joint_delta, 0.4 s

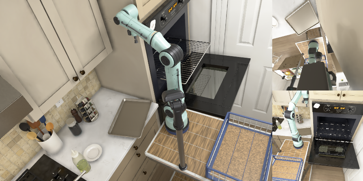R joints 11 -7 -1 78 0 109 -11, 560 -191 1535, 0 0 -100, 0 -100 0, 40. Camera -209 779 2213, 51 -56 -66, -83 -52 -20

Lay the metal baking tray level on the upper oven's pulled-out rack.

R494489510529501483512500
